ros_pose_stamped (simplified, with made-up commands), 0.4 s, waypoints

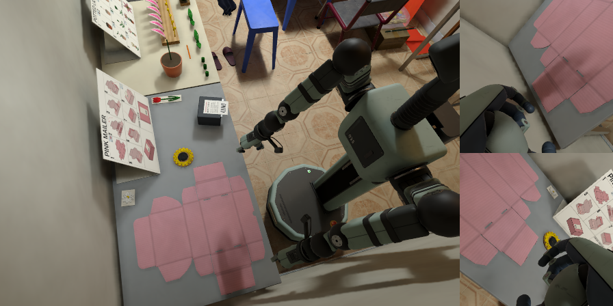R 453 -147 207, -20 3 -98, 96 -18 -20, 28, tips 13 11 91, 13 68 92, 5 36 63, -8 34 56. L 469 245 207, -20 -1 -98, -98 -9 20, 28, tips 13 -11 91, 13 -68 92, 5 -36 63, -8 -34 55. Base. Camera 704 232 1161, -16 -38 -91, -95 31 4
right_pose: {position: {x: 0.4532, y: -0.1473, z: 0.2074}, orientation: {x: -0.765, y: -0.636, z: 0.065, w: 0.077}}
right_gripper: {position: 0.0282}
right_thumb: {thumb_x: 0.0133, thumb_y: 0.0113, thumb_z: 0.0908}
right_index: {index_x: 0.0132, index_y: 0.0675, index_z: 0.0916}
right_middle: {middle_x: 0.0052, middle_y: 0.0365, middle_z: 0.0627}
right_ring: {ring_x: -0.0084, ring_y: 0.0336, ring_z: 0.0558}
left_pose: {position: {x: 0.4687, y: 0.2453, z: 0.2067}, orientation: {x: 0.736, y: -0.669, z: -0.070, w: 0.073}}
left_gripper: {position: 0.0283}
left_thumb: {thumb_x: 0.0132, thumb_y: -0.0113, thumb_z: 0.0908}
left_index: {index_x: 0.0133, index_y: -0.0680, index_z: 0.0915}
left_middle: {middle_x: 0.0053, middle_y: -0.0364, middle_z: 0.0625}
left_ring: {ring_x: -0.0084, ring_y: -0.0336, ring_z: 0.0552}
base: {forward: 0.0000, left: 0.0000, turn_left: 0.000}

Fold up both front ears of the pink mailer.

right_pose: {position: {x: 0.4523, y: -0.1471, z: 0.2079}, orientation: {x: -0.765, y: -0.637, z: 0.064, w: 0.077}}
right_thumb: {thumb_x: 0.0130, thumb_y: 0.0113, thumb_z: 0.0909}
right_index: {index_x: 0.0135, index_y: 0.0676, index_z: 0.0916}
right_middle: {middle_x: 0.0052, middle_y: 0.0372, middle_z: 0.0622}
right_ring: {ring_x: -0.0086, ring_y: 0.0336, ring_z: 0.0552}
left_pose: {position: {x: 0.4679, y: 0.2455, z: 0.2072}, orientation: {x: 0.736, y: -0.669, z: -0.069, w: 0.072}}
left_gripper: {position: 0.0285}
left_thumb: {thumb_x: 0.0132, thumb_y: -0.0112, thumb_z: 0.0907}
left_index: {index_x: 0.0134, index_y: -0.0678, index_z: 0.0915}
left_middle: {middle_x: 0.0053, middle_y: -0.0372, middle_z: 0.0620}
left_ring: {ring_x: -0.0084, ring_y: -0.0336, ring_z: 0.0551}
base: {forward: 0.0765, left: 0.0150, turn_left: -0.019}
